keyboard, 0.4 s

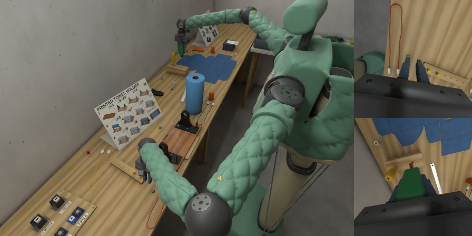R 35 853 1816, 0 100 -2, 90 -1 -43, 42. L -150 976 636, -7 99 -15, -91 0 42, 17. Base. Camera 1098, 0 67 75, 100 1 0

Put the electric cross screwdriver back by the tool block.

R> f12 s1 x10
